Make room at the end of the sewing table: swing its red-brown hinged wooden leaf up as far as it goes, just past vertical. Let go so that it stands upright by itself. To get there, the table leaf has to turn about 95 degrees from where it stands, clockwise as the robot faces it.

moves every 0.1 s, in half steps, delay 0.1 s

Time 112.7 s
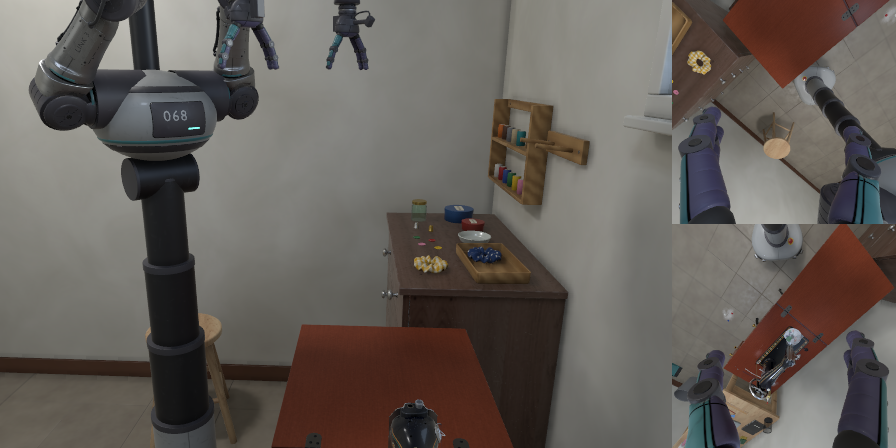C516 R467497468500600500575500566083t500450596i508549597m492549597e413469473 L509496529500600500425500434083t500550596i508451597m492451597e454460524

hold
R500502500 L500502500
R500508500e500508500 L500508500e500508500
R500514500e500516500 L500514500e500516500
R497522501e500524500 L499522502e500524500
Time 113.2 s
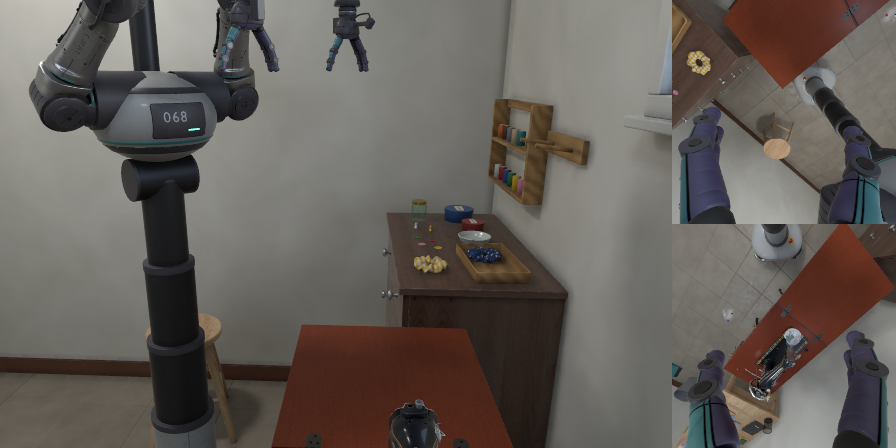C516 R467498468500600500575500566083t500450596i508549597m492549597e413469473 L509498529500600500425500434083t500550596i508451597m492451597e454460524

R497530501e500532500 L499530502e500532500
R500536500e500540500 L498536499e500538500
R500542500e500540500 L498542499e500540500
R500550500e496538498 L500548500e498542499
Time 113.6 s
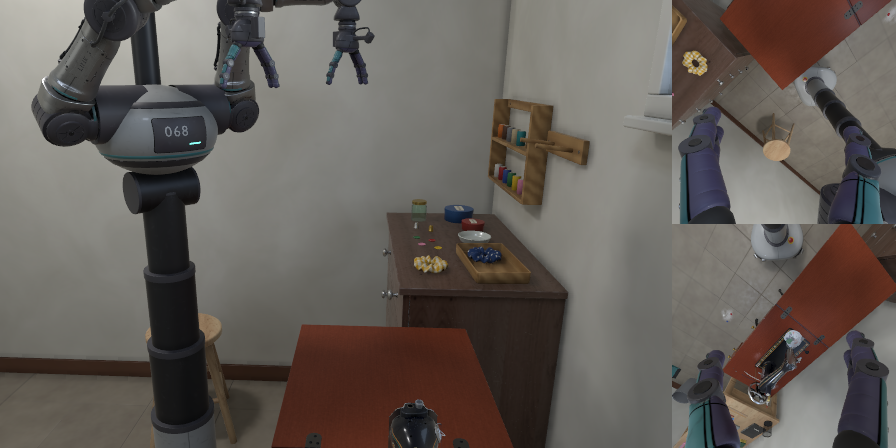C516 R467506468500600500575500566083t500450596i508549597m492549597e413476473 L509505529500600500425500434083t500550596i508451597m492451597e454467524

R500550500e496538498 L500548500e501542498
R500542500e498538499 L500542500e500540500
R497536501e498538499 L500538500e500538500
R497538501e500538500 L499538502e500540500
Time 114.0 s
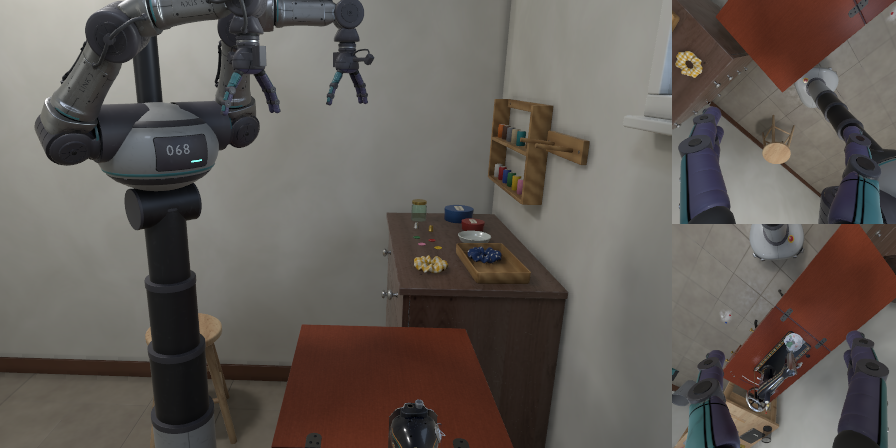C516 R467516468500600500575500566083t500450596i508549597m492549597e413485473 L509516529500600500425500434083t500550596i508451597m492451597e454476524

R500540500e500540500 L497540501e500540500
R500538500e502540501 L498538499e500540500
R500538500e500540500 L500540500e500540500
R500538500e500540500 L500538500e500540500
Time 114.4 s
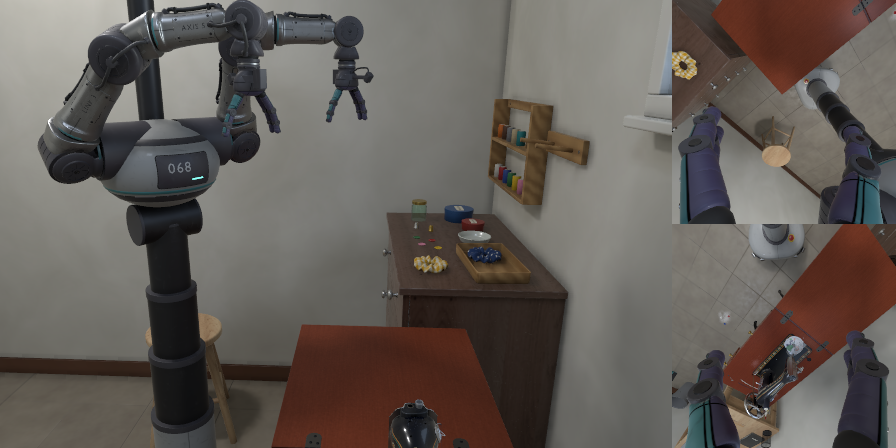C516 R467525468500600500575500566083t500450596i508549597m492549597e413494473 L509524529500600500425500434083t500550596i508451597m492451597e454485524

R500540500e500540500 L500540500e500540500
R499540502e500540500 L500540500e500540500
R499538502e500540500 L500538500e500540500
R498536499e500540500 L499536502e500540500
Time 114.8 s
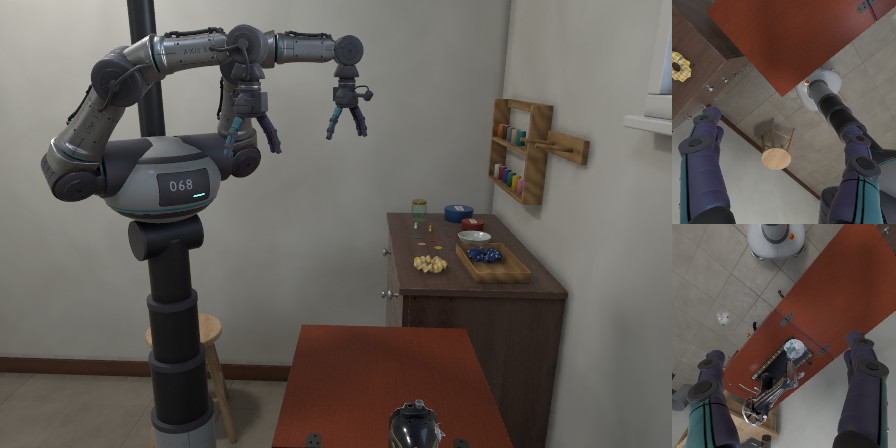C516 R467534468500600500575500566083t500450596i508549597m492549597e413502473 L509534529500600500425500434083t500550596i508451597m492451597e454494524

R498540499e500540500 L499540502e500540500
R500540500e500540500 L500540500e500540500
R500538500e500540500 L500538500e500540500
R500540500e500540500 L498540499e500540500
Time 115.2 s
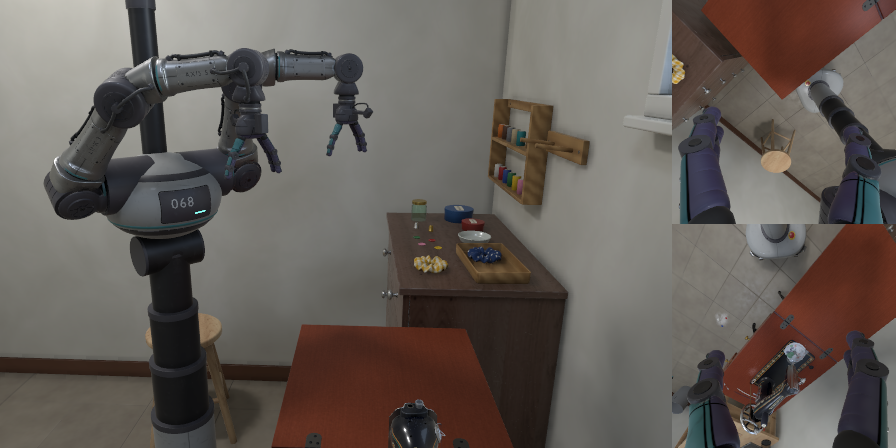C516 R467543468500600500575500566083t500450596i508549597m492549597e413511473 L509542529500600500425500434083t500550596i508451597m492451597e454503524

R499538502e500540500 L498538499e499540502
R499538502e500540500 L500538500e500540500
R500542500e500540500 L499542502e500540500
R500542500e500540500 L500542500e500540500
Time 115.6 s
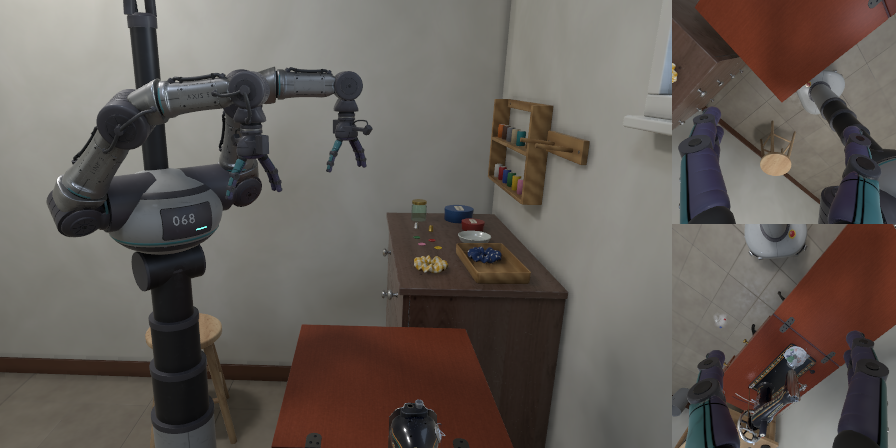C516 R467551468500600500575500566083t500450596i508549597m492549597e413520473 L509550529500600500425500434083t500550596i508451597m492451597e454512524

R500540500e500540500 L500540500e500540500
R498538499e500540500 L500538500e500540500
R500538500e500540500 L500538500e500540500
R500536500e500540500 L500536500e500540500
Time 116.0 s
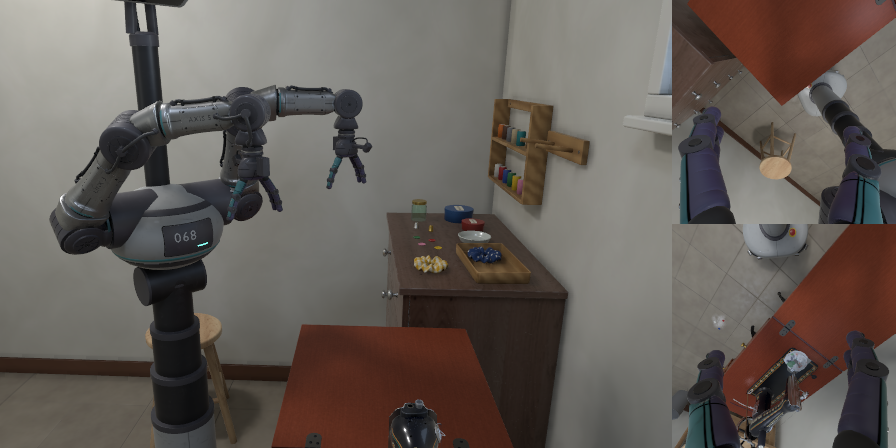C516 R466561468500600500575500566083t500450596i508549597m492549597e413529473 L509560529500600500425500434083t500550596i508451597m492451597e454521524

R499538502e500540500 L499538502e500540500
R499540502e500540500 L499540502e500540500
R500540500e500540500 L498540499e500540500
R498538499e500540500 L498538499e500540500
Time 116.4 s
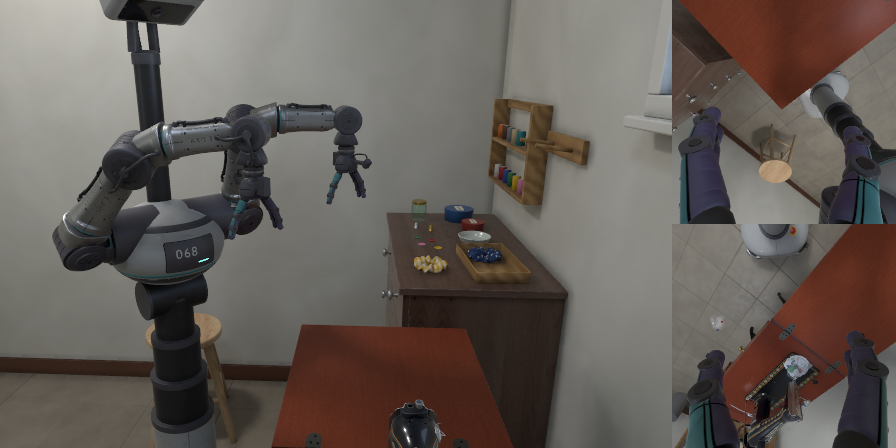C516 R467570468500600500575500566083t500450596i508549597m492549597e413538473 L509569529500600500425500434083t500550596i508451597m492451597e454530524

R498532499e501542503 L500532500e501540503
R500524500e505540504 L500524500e501536503
R500516500e504526502 L500516500e499524502
R500510500e500510500 L499510502e500510500
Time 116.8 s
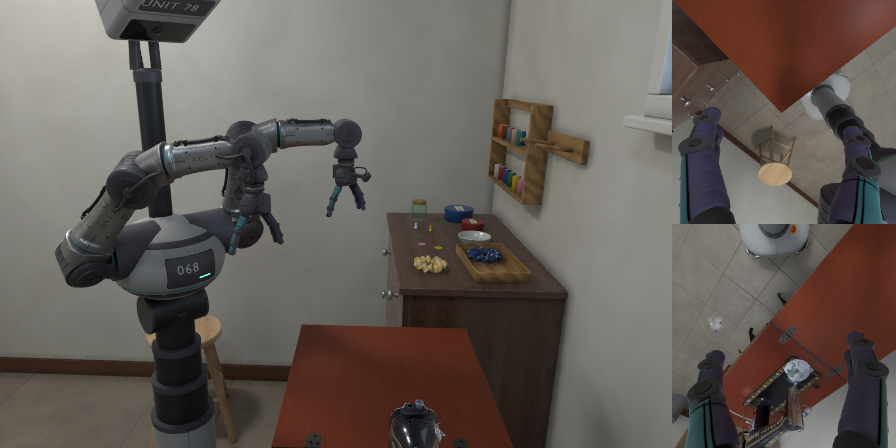C516 R466576468500600500575500566083t500450596i508549597m492549597e413547474 L509576529500600500425500434083t500550596i508451597m492451597e454538524

L499504502
hold
hold
R498518506505502493500 L497496503
R495538513511502485500 L493490506
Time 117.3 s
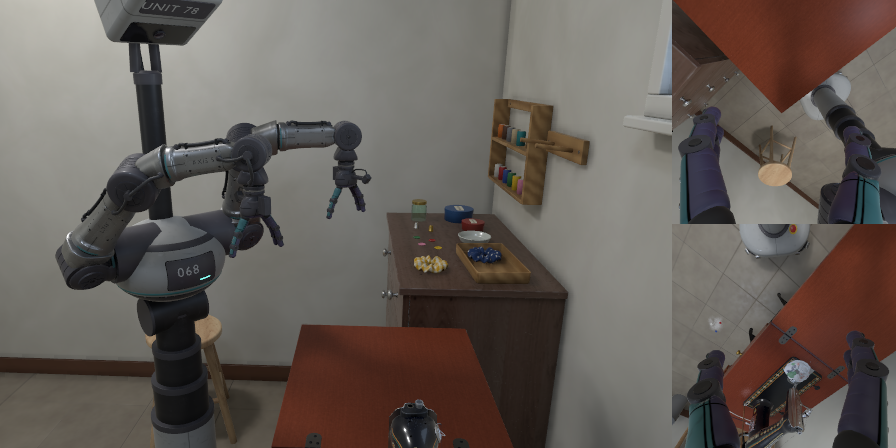C516 R467577468500600500575500566083t500450596i508549597m492549597e413549474 L509576529500600500425500434083t500550596i508451597m492451597e454540524

R491558520516502478500 L489480511
R492572525518504473500 L487474516
R491576527521504472500 L483470519
R490578528521504470500 L481468518
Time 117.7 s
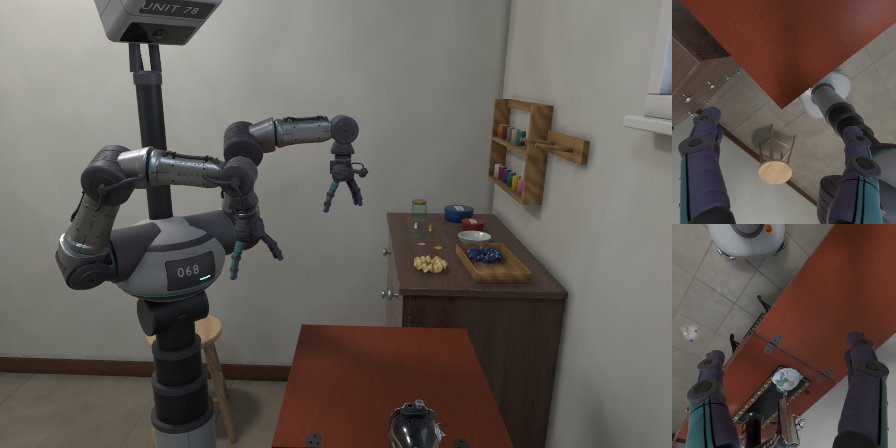C516 R466589472516598510575482563083t500450596i508549597m492549597e403544468 L507572531500600500425500434083t500550596i508451597m492451597e452539526

R490578528521504470500 L483470519
R490578528521504470500 L486472518
R493578527521502470500 L490478513
R493578527521502470500 L492486508
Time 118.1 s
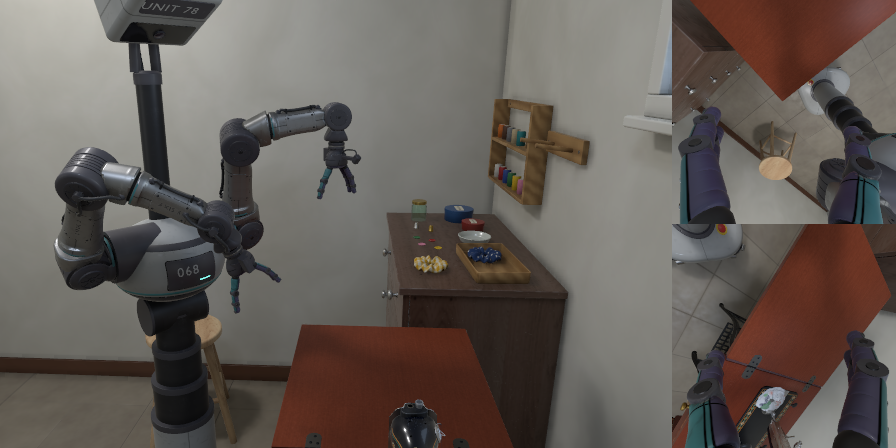C516 R464604478535591523571458557083t500450596i508549597m492549597e398545460 L504567535500600500425500434083t500550596i508451597m492451597e450537529

R493578527521504472500
R494578530519504471500t500502500i500498500m500498500
R494578530520504469500t500504501i500497501m500497501
R496578529521504470500t500512504i500491503m500491503
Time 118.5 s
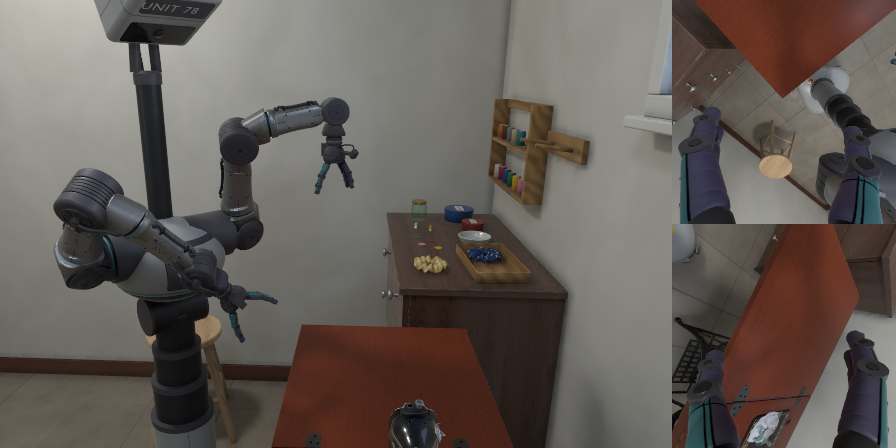C516 R462624485556574537558433546083t500451596i508549597m492549597e402554452 L502564536500600500425500434083t500550596i508451597m492451597e450537530

R498576530521504470500t500502500i500498500m500498500
R497576532521504470500t500502499i500498499m500498499
R499576532521504470500i500500498m500500498
R501578533520506469500t500501499i500498499m500498499
